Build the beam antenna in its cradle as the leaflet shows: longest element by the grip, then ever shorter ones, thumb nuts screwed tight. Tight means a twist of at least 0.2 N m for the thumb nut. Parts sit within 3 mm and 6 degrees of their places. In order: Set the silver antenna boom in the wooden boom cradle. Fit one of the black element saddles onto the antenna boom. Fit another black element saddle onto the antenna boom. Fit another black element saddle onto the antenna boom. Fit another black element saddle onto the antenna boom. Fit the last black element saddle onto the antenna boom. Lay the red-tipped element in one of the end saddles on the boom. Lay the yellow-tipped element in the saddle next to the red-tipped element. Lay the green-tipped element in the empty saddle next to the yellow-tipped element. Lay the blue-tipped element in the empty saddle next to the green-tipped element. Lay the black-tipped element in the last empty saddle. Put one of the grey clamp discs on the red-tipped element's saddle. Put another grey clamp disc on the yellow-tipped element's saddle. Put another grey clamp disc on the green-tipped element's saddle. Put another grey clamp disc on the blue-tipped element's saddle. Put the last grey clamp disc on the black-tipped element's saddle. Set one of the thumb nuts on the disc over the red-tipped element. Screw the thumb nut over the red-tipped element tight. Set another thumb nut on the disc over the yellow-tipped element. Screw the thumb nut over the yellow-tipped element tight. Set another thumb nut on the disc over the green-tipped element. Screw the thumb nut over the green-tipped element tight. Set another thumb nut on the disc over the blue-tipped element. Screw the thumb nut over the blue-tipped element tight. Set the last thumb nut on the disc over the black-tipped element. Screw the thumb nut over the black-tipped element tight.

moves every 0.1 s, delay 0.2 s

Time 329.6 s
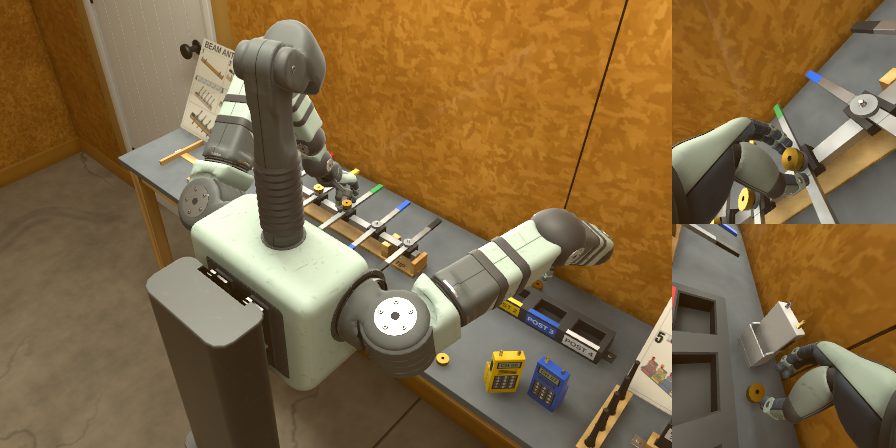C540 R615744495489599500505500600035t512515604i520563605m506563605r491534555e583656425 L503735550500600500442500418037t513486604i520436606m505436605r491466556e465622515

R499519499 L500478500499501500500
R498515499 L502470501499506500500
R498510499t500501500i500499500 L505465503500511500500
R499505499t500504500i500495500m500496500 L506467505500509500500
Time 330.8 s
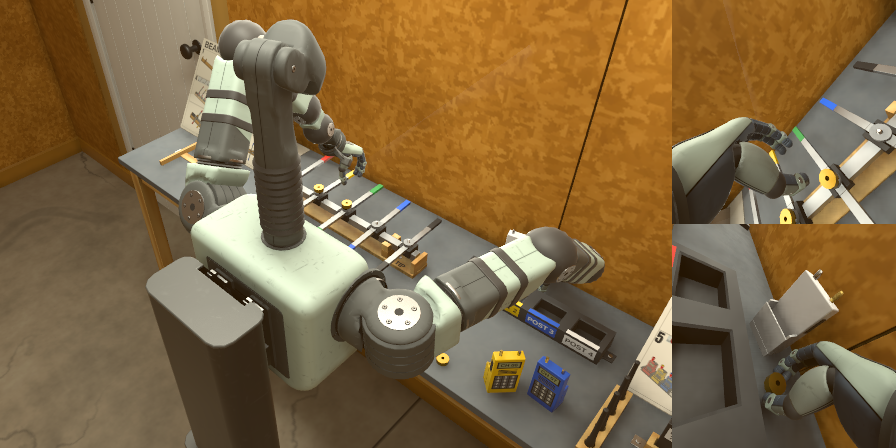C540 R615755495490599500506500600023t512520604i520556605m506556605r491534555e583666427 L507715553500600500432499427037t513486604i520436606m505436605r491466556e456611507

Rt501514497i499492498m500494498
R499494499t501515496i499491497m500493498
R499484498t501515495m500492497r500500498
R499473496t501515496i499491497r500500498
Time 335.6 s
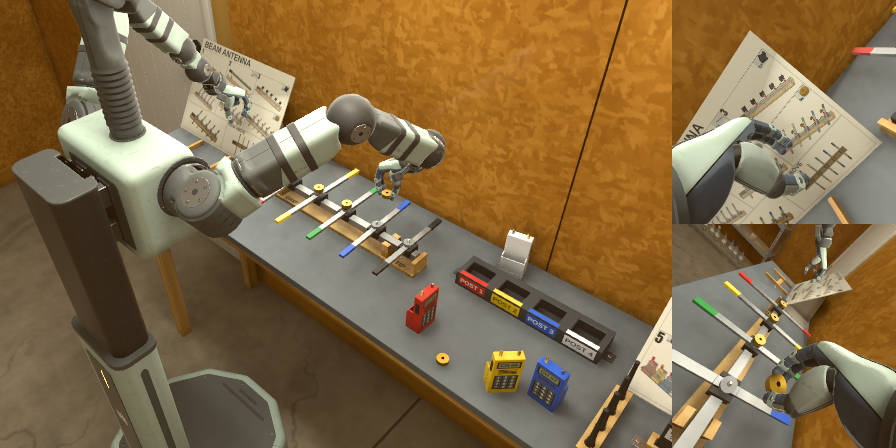C540 R528720539492600494440500580019t512522604i520554605m505555605r491536547e505637485 L427715628500600500432499426037t513486604i520436606m505436605r491466556e377611582

Rt501507498m500497499
Rr500499501
Rt501506499
Rt501508498i499496499m500496498
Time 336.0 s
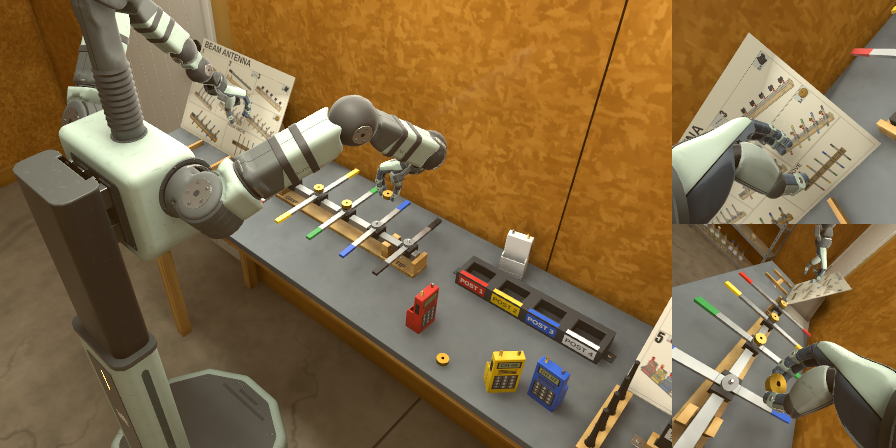C540 R528720539492600494440500580020t512522604i520555605m505555605r491536547e505637485 L427715628500600500432499426037t513486604i520436606m505436605r491466556e377611582

Rt501511498i499495499m500495498
R498500498500499500500r500501499
R494504495500493500500t501512497i500494499m500495498
R491508492500486500500t501509498i500495499
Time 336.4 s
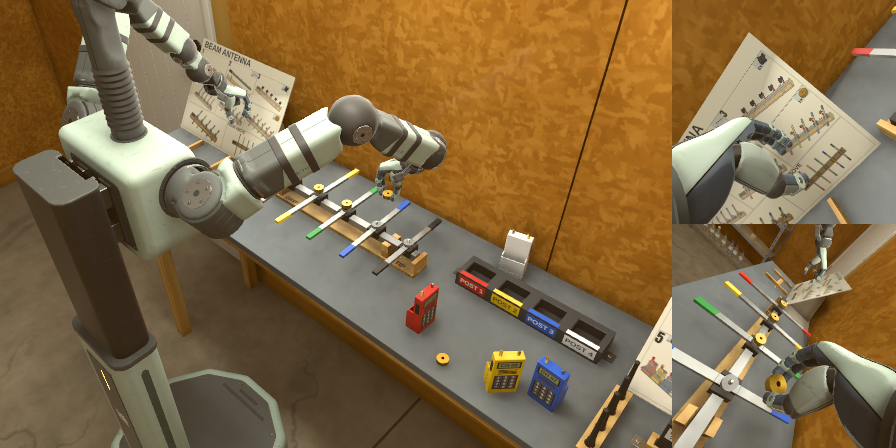C540 R528720539492600494440500580020t512522604i520555605m505555605r491536548e505637485 L427715628500600500432499426037t513486604i520436606m505436605r491466556e377611582

R490510491500478500500t501506498i500496499m500497499
R490511490499472500500t501505499i499497499r500499501
R490511491499470500500t500505499m500498499r500499502
R490510491500472500500
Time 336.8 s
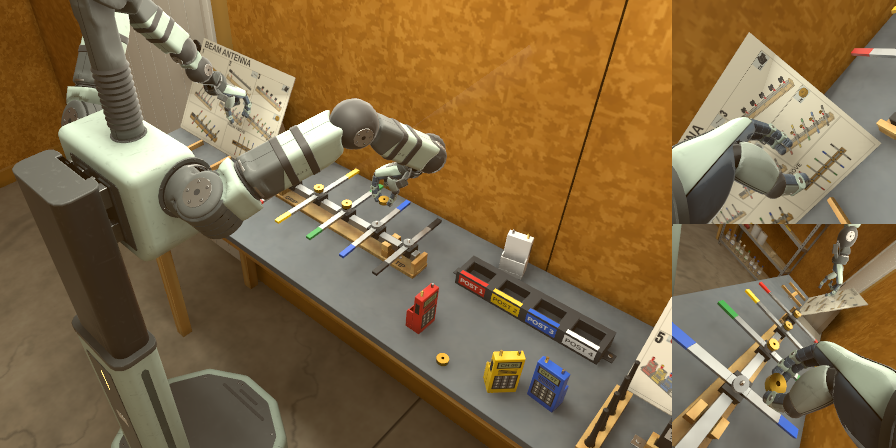C540 R524725535494599492418500557020t513522604i520554606m505555605r491536547e506643488 L427715628500600500432499426037t513486604i520436606m505436605r491466556e377611582

R491508493500477500500r500499502
R493505494499483500500t501507498m500497499
R495502496500491500500t501508498
Rr500500499
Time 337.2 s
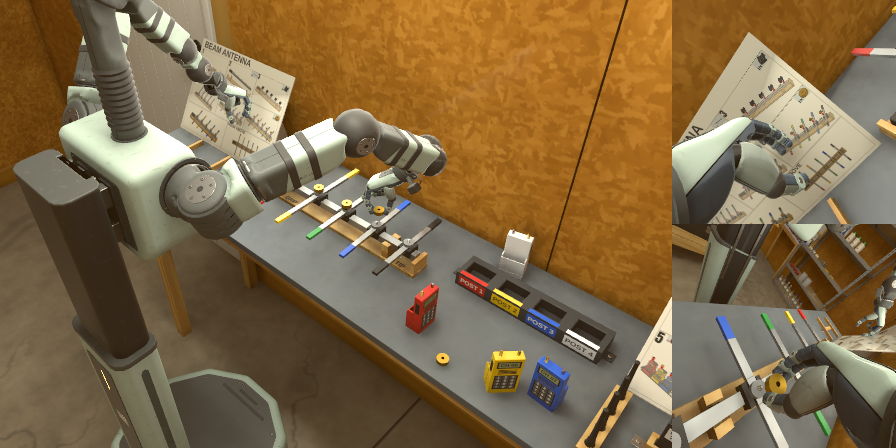C540 R521728533497599490404500527021t512521604i520554605m505555605r491535549e506649493 L427715628500600500432499426037t513486604i520436606m505436605r491466556e377611582

Ri500496499m500496499r500501499
Rt501508498
Rr500501499
Ri499496499
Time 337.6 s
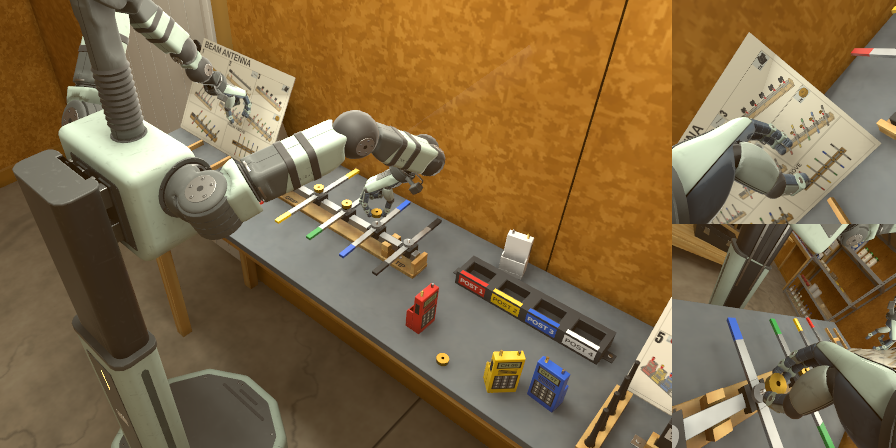C540 R521729532497599490403500522020t512522604i520554605m505555605r491535549e506649493 L427715628500600500432499426037t513486604i520436606m505436605r491466556e377611582

hold
hold
R499502499500500501500
R500506499501500502500
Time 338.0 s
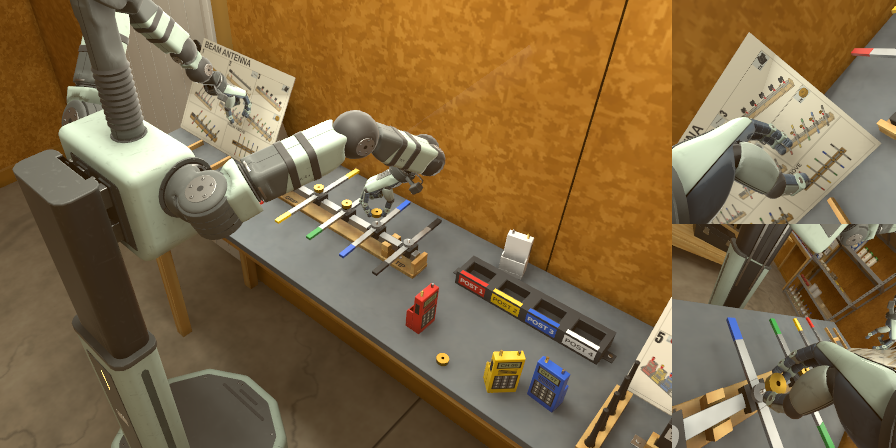C540 R521729532497599490403500523020t513522604i520554605m505555605r491536548e506649493 L427715628500600500432499426037t513486604i520436606m505436605r491466556e377611582

R500509499
R499510499
R498509499
R498506499
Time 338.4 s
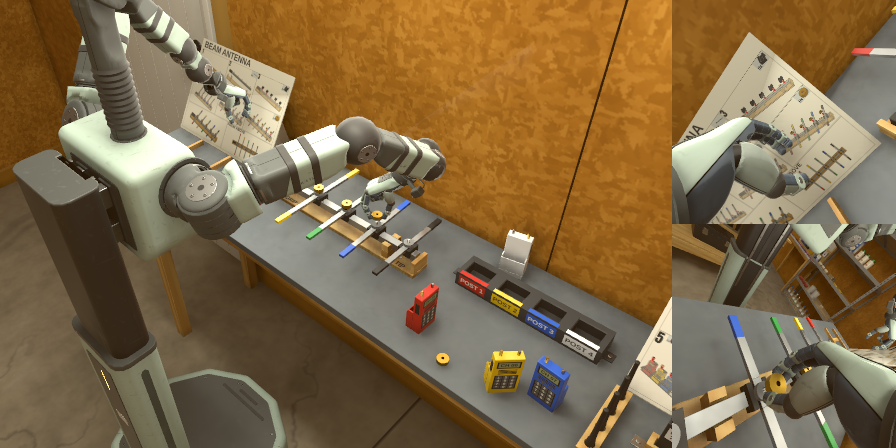C540 R521733532495599491403498522020t513522604i520554605m505555605r491536548e507653493 L427715628500600500432499426037t513486604i520436606m505436605r491466556e377611582

hold
hold
R499500498
hold
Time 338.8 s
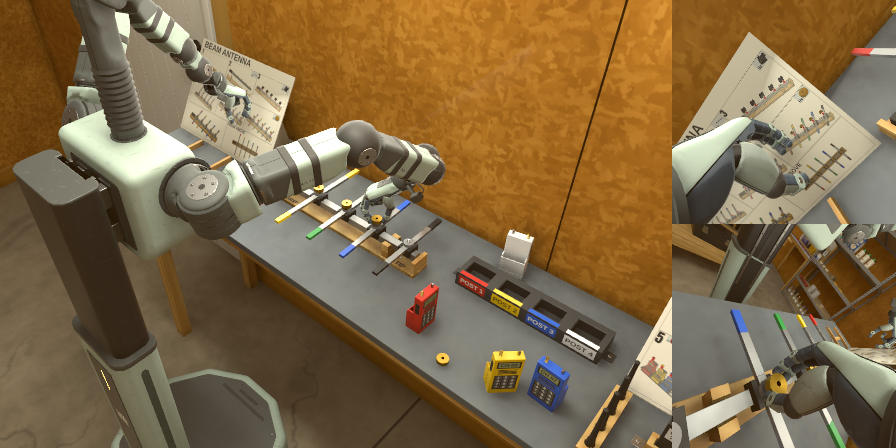C540 R521734532496599491403498522020t513522604i520554605m505555605r491536548e507654493 L427715628500600500432499426037t513486604i520436606m505436605r491466556e377611582

R499500498500504500500
R499500498501524500500t500509498m500495498
R500500499501545500500t501510498i499495499r500500499
R500500498501555501500t501511498m500494498
R500500498501557501500i499494499
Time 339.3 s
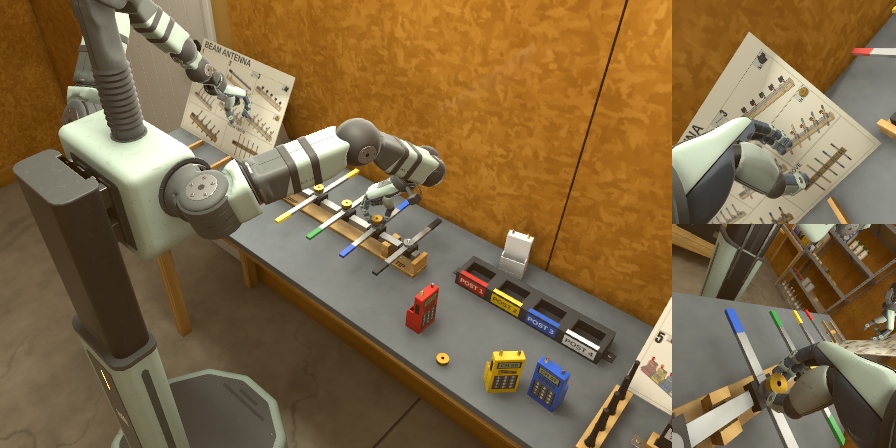C540 R521734532493600494417498555019t512523604i520554605m506555605r491536548e507647490 L427715628500600500432499426037t513486604i520436606m505436605r491466556e377611582

R501500498500556500500e492466482
R501500498500555500500t502509498i499495499m500495499
R500500498500556500500t501506499i499496499m500496499
R500500498500556500500t501505499i499497499
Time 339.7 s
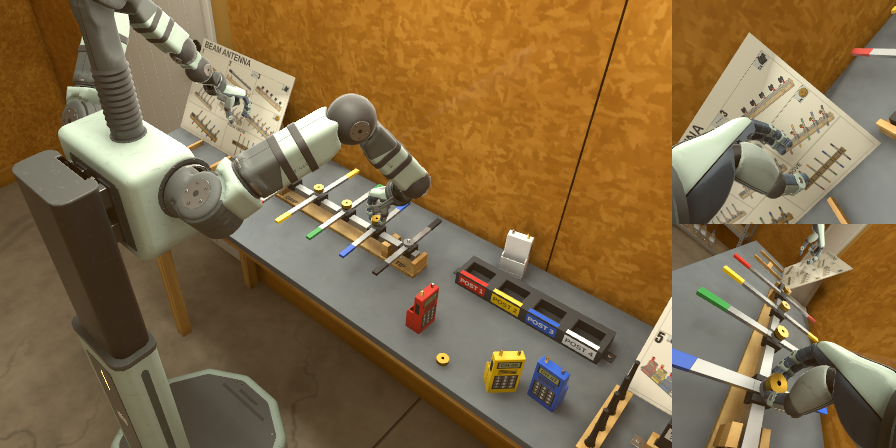C540 R521734532490599502488497599019t512523604i520555606m506556605r491536547e503631483 L427715628500600500432499426037t513486604i520436606m505436605r491466556e377611582

R500500498500552500500t501503499m499497499r500499502
R499501498500548500500t500502499i499497499r500499503
R499501498500545500500r500499503
R499500498500541500500t500504500i499496499m500496499
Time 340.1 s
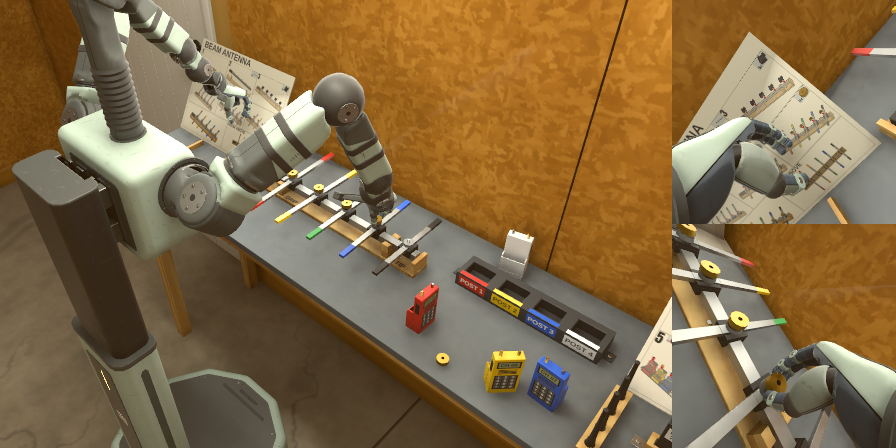C540 R521734532493599507556498583020t513523604i520555606m506556606r491535548e496622486 L427715628500600500432499426037t513486604i520436606m505436605r491466556e377611582

R498500499500540500500t500508498i499494498m500494498
R498501499500540501500t500511498i499493498m500493498r500501498
R498501498500542501500t500509498m500494498
R498501498500545500500i499495499
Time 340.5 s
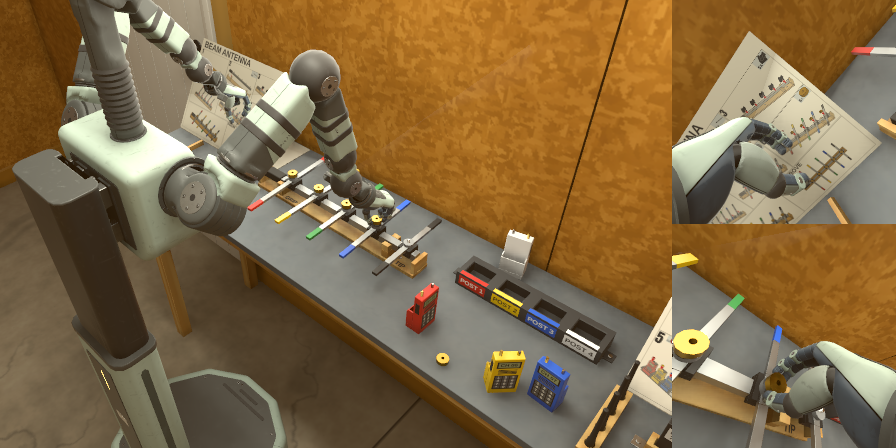C540 R521734532500599510596498527019t512523604i520554605m505555605r491535550e483621503 L427715628500600500432499426037t513486604i520436606m505436605r491466556e377611582

R498501499500550500500t501508498m500495498r500501498
R498502500500554501500t501507498i499496499m500496498
R498502500500557501500
R498501499500557501500t501506499i500497499m499496499r500499501
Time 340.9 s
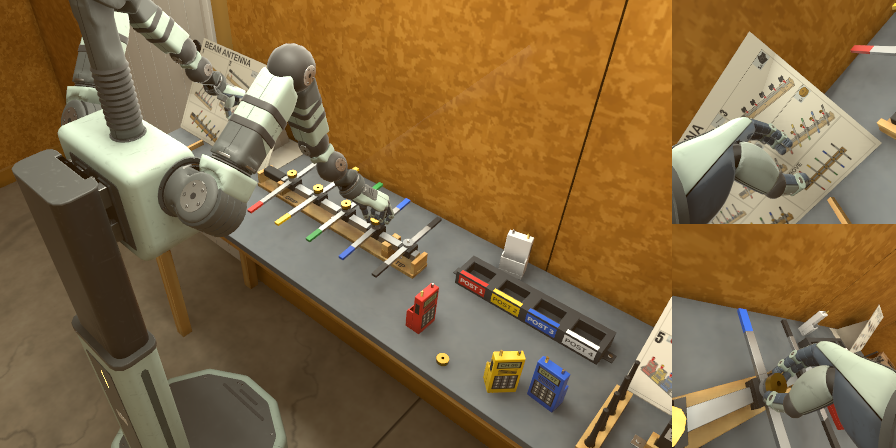C540 R521734532507599508589497454020t512523604i520554606m506555605r491536547e475627515 L427715628500600500432499426037t513486604i520436606m505436605r491466556e377611582

R498501499500557502500t501507499i499496499
R498501500500557502500t501509498i499495499m499494498
R498502500500557502500r500500499
R498502500501552501500t500506498i499497499m500496498
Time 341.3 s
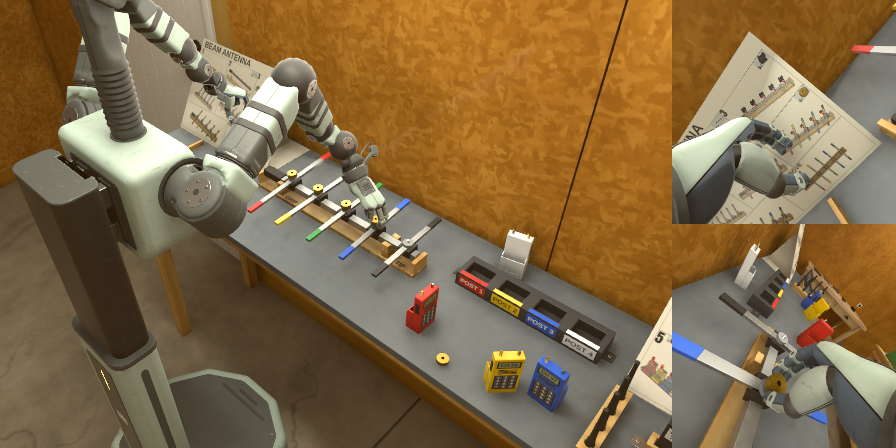C540 R521734532511599499522497403020t513522604i520554606m505555605r491535548e479640521 L427715628500600500432499426037t513486604i520436606m505436605r491466556e377611582

R498501500501534501500t500502500i500499500m500499500r500501500
R498501500501516501500t499500500i500501500m500501500r500500501
R498501499500506501500t500499500m500502500
Ri500501500m500502500
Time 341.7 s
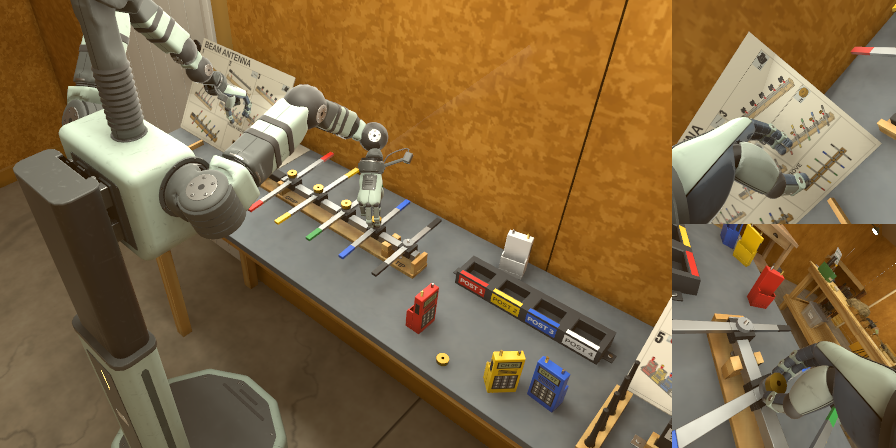C540 R521734532509599495468498405022t513521605i520555606m505555605r491536548e481652523 L427715628500600500432499426037t513486604i520436606m505436605r491466556e377611582

Rt500499500i500501500
Rt499497500i500503500m500504501
Rt499493500i500509499m500507500r500499502
Rt500495500i500507499r500499504
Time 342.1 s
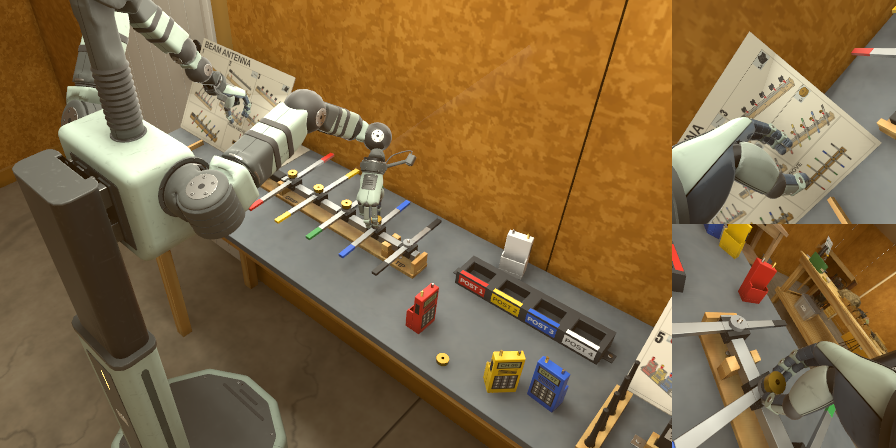C540 R521735532508599494467497406026t513519605i520557606m505558605r491536548e481654524 L427715628500600499432499426037t513486604i520436606m505436605r491466556e377611582

R500499498t500498500r500499505
R501500497i500501500m500501500r500499504
Rr500499503
hold
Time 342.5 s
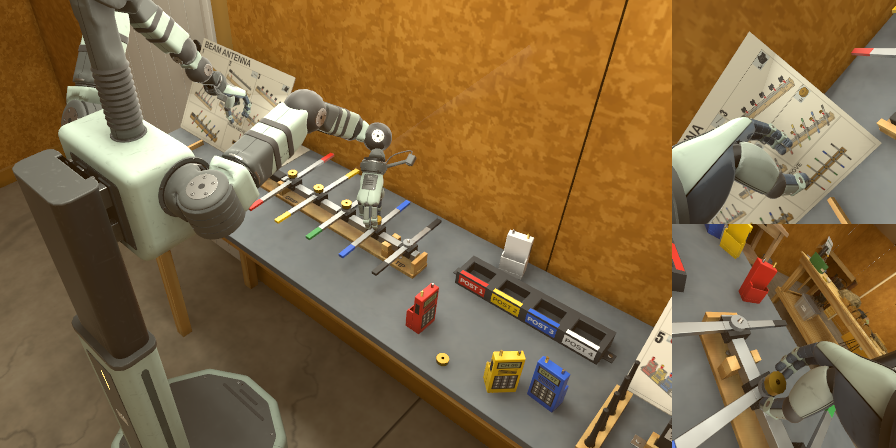C540 R521735532508600494467497406037t513515604i520564605m505564605r492534553e481654524 L427715628500600499432499426037t513486604i520436606m505436605r491466556e377611582

R499499498
Rr500500501
R500498498502485503500
R501497497504461508500
R500497497503448508500e495461490
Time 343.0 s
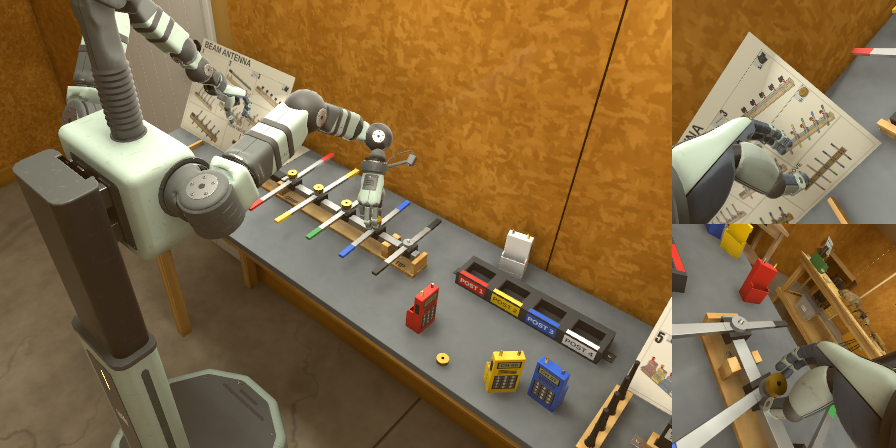C540 R521735532508600495470497405036t513515605i520564605m505564605r492533555e481651523 L427715628500600499432499426037t513486604i520436606m505436605r491466556e377611582

R499498497501444503500
R499499498501443500500
R500499499501443499500
R501500499500444499500
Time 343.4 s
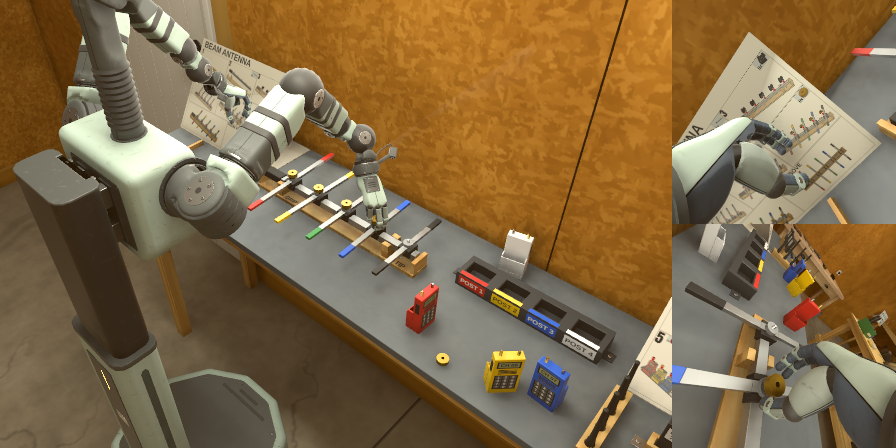C540 R521734531499600500548500412036t513515605i520564605m505564605r492534555e478634518 L427715628500600499432499426037t513486604i520436606m505436605r491466556e377611582

R501500499500444499500
R501499499501445499500
R502499499501446499500
R502499499501449499500
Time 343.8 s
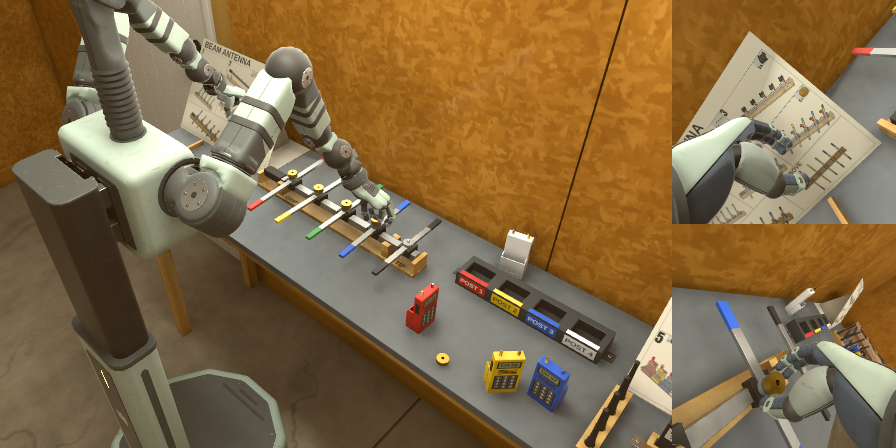C540 R521734531499600500599501490036t513515605i520564605m505564605r492534555e476624512 L427715628500600499432499426037t513486604i520436606m505436605r491466556e377611582

R502499499501453499500
R502499499501455499500
R502499499500457500500
R502499500500457500500
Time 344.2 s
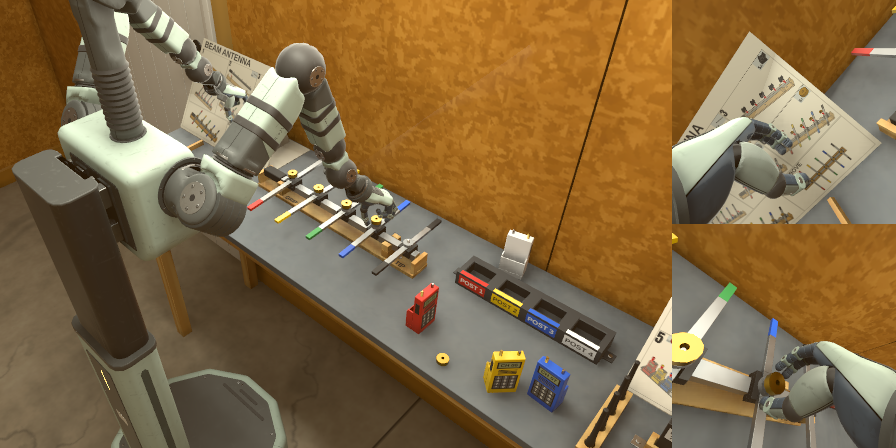C540 R521734531500600500585500553036t513515605i520564605m505564605r492534555e487620497 L427715628500600499432499426037t513486604i520436606m505436605r491466556e377611582

R501499500500454500500
R500500499500448499500
R500500500501444499500
R500500500500443500500
